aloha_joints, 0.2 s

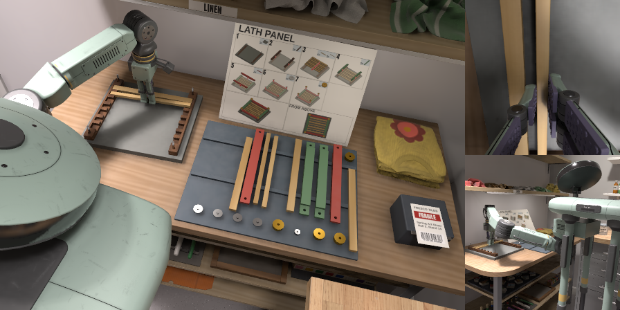R joints -59 106 80 86 75 100 54, 757 137 855, 0 0 -100, -99 -12 0, 12. Torso joints 502. Base. Camera -45 -306 1682, 62 12 -77, 28 -96 8
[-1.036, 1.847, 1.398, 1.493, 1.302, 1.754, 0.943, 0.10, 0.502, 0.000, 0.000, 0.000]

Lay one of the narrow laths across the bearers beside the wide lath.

[-1.032, 1.845, 1.401, 1.488, 1.305, 1.752, 0.946, 0.00, 0.502, 0.000, 0.000, 0.000]
